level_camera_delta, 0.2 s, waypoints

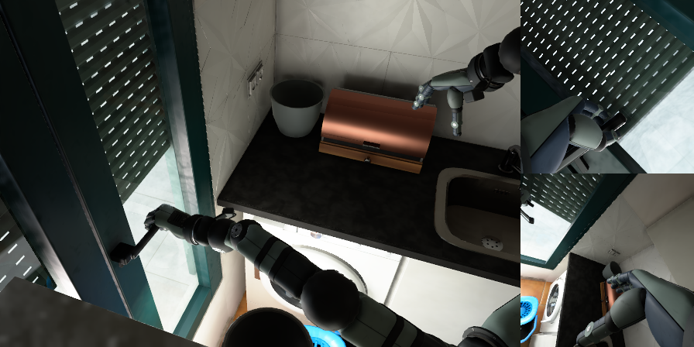R 335 471 659, 0 100 0, -49 0 87, 81, tips 13 -10 103, 18 89 104, 3 90 105, -11 90 102. L -238 764 643, -56 77 31, 72 64 -27, 4, tips 12 -29 104, 18 -47 104, 3 -45 105, -11 -46 102. Camera 1969, 0 68 73, 100 0 0

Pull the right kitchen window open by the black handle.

R501500500500500500500 L516485499508496498496t506471485i499513494m500506497r501504498
